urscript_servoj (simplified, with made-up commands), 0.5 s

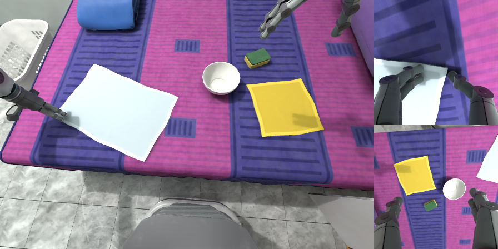R joints 139 49 -91 112 108 -98 -26, 646 -204 351, 0 0 -100, 0 100 0, 126, tips 0 -75 146, 12 74 147, -12 74 147. L joints 118 84 -118 79 -80 64 63, 560 587 20, -2 -7 -100, 31 95 -7, 47, tips 0 33 146, 12 -32 146, -12 -32 146. Torso joints 26. Camera 331 8 598, 34 5 -94, 6 -100 -3
right: servoj([2.4272, 0.8561, -1.5889, 1.9553, 1.8859, -1.7163, -0.4495])
right: rq_move(0)
right: set_thumb([0.000, -0.075, 0.146])
right: set_index([0.012, 0.074, 0.147])
right: set_middle([-0.012, 0.074, 0.147])
left: servoj([2.0675, 1.4736, -2.0635, 1.3760, -1.3995, 1.1181, 1.0969])
left: rq_move(160)
left: set_thumb([0.000, 0.033, 0.146])
left: set_index([0.012, -0.032, 0.146])
left: set_middle([-0.012, -0.032, 0.146])
set_torso([0.026])

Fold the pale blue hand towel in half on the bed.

right: servoj([2.4272, 0.8544, -1.5889, 1.9537, 1.8859, -1.7168, -0.4494])
left: servoj([2.0583, 1.4685, -2.0655, 1.3748, -1.3965, 1.1072, 1.0988])
left: rq_move(176)
left: set_thumb([0.000, 0.029, 0.145])
left: set_index([0.012, -0.027, 0.146])
left: set_middle([-0.012, -0.027, 0.146])
